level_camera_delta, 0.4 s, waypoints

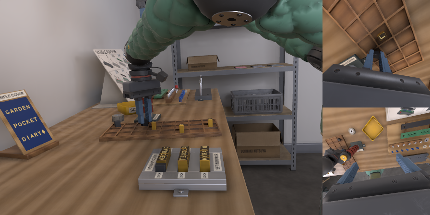R -50 -95 1104, 0 100 0, 10 0 100, 110. L -67 202 836, 0 100 0, -80 0 -60, 17. Camera 234, -1 20 98, 100 7 0

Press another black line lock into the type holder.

R500500500500500500500 L500484499500500500483
